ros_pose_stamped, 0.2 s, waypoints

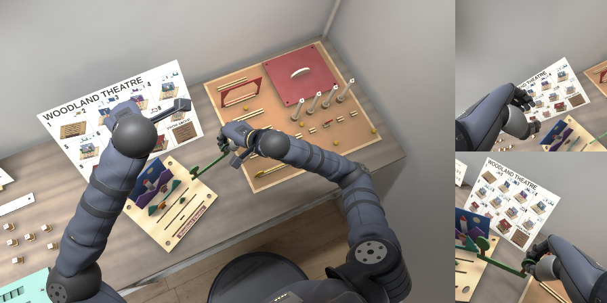R 536 -159 160, 7 25 -97, 100 3 8, 0, tips 14 42 124, 24 54 125, 5 55 125, -10 43 56, -22 42 50. L 610 25 385, 0 0 -100, -100 0 0, 30, tips 15 -24 124, 21 -69 126, 4 -69 125, -12 -70 122, -27 -72 109. Base. Camera 249 28 1083, 28 -19 -94, -56 -83 0
right_pose: {position: {x: 0.5364, y: -0.1589, z: 0.1597}, orientation: {x: -0.687, y: -0.715, z: -0.115, w: 0.062}}
right_gripper: {position: 0.0000}
right_thumb: {thumb_x: 0.0144, thumb_y: 0.0422, thumb_z: 0.1242}
right_index: {index_x: 0.0242, index_y: 0.0543, index_z: 0.1254}
right_middle: {middle_x: 0.0051, middle_y: 0.0550, middle_z: 0.1247}
right_ring: {ring_x: -0.0097, ring_y: 0.0430, ring_z: 0.0558}
right_little: {little_x: -0.0219, little_y: 0.0419, little_z: 0.0504}
left_pose: {position: {x: 0.6097, y: 0.0249, z: 0.3849}, orientation: {x: -0.707, y: 0.707, z: 0.000, w: 0.000}}
left_gripper: {position: 0.0297}
left_thumb: {thumb_x: 0.0151, thumb_y: -0.0244, thumb_z: 0.1244}
left_index: {index_x: 0.0210, index_y: -0.0688, index_z: 0.1256}
left_middle: {middle_x: 0.0041, middle_y: -0.0692, middle_z: 0.1254}
left_ring: {ring_x: -0.0124, ring_y: -0.0702, ring_z: 0.1217}
left_little: {little_x: -0.0274, little_y: -0.0723, little_z: 0.1093}
base: {forward: 0.0000, left: 0.0000, turn_left: 0.000}

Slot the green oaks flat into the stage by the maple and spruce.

right_pose: {position: {x: 0.5331, y: -0.1056, z: 0.1645}, orientation: {x: -0.663, y: -0.736, z: -0.118, w: 0.071}}
right_thumb: {thumb_x: 0.0167, thumb_y: 0.0613, thumb_z: 0.1163}
right_index: {index_x: 0.0212, index_y: 0.0433, index_z: 0.1204}
right_middle: {middle_x: 0.0055, middle_y: 0.0467, middle_z: 0.1204}
right_ring: {ring_x: -0.0106, ring_y: 0.0430, ring_z: 0.0558}
right_little: {little_x: -0.0216, little_y: 0.0419, little_z: 0.0504}
left_gripper: {position: 0.0292}
left_thumb: {thumb_x: 0.0152, thumb_y: -0.0244, thumb_z: 0.1245}
left_index: {index_x: 0.0209, index_y: -0.0690, index_z: 0.1256}
left_middle: {middle_x: 0.0041, middle_y: -0.0691, middle_z: 0.1254}
left_ring: {ring_x: -0.0125, ring_y: -0.0701, ring_z: 0.1217}
left_little: {little_x: -0.0273, little_y: -0.0721, little_z: 0.1093}
